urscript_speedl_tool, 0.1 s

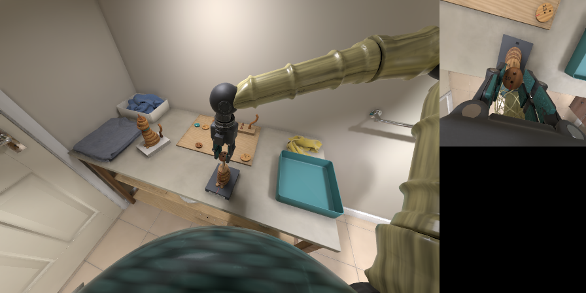R 15 436 375, 0 100 0, 92 0 -40, 36. Base. Head 4 46. Camera 656, 0 72 69, 100 0 0

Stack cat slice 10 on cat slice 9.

speedl(in_tool([0.004, -0.001, 0.024, 0.00, 0.00, 0.00]), a=5)
rq_move(195)
set_base([0.000, 0.000, 0.00])
set_head([0.00, 0.00])
